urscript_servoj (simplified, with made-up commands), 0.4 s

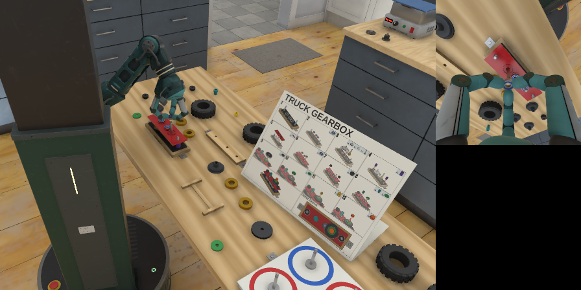R joints 85 3 135 -34 -109 -145, 49 -297 113, 0 0 -100, 76 65 0, 16, tips 0 -16 136, 14 8 136, -14 8 136. Torso joints 677. Base. Camera -987 -190 836, 75 -20 -63, -21 -98 5
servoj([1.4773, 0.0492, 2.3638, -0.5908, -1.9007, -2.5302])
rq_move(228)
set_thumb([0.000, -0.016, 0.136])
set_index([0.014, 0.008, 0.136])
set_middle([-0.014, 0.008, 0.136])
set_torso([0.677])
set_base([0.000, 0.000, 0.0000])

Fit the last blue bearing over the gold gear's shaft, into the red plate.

servoj([1.4768, 0.0175, 2.3354, -0.5805, -1.8501, -2.4943])
rq_move(253)
set_thumb([0.000, -0.003, 0.126])
set_index([-0.003, -0.004, 0.120])
set_middle([0.004, -0.005, 0.119])
set_base([0.000, 0.000, 0.0003])
